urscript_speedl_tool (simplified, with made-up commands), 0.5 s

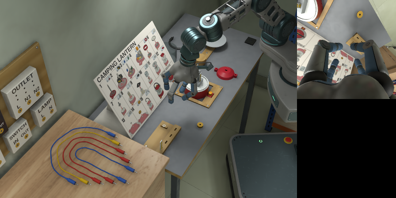R 82 1211 1167, -18 98 -4, -55 -13 -82, 61, tips 0 -28 158, 29 0 157, 0 51 158, -51 0 157. Base. Camera 1370, -2 73 68, 100 3 0

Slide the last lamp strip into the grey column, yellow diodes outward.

speedl(in_tool([0.047, 0.227, 0.095, 0.16, -0.13, 1.04]), a=5)
rq_move(158)
set_thumb([0.000, 0.000, 0.000])
set_index([0.000, 0.000, 0.000])
set_middle([0.000, 0.000, 0.000])
set_ring([0.000, 0.000, 0.000])
set_base([0.000, 0.000, 0.000])
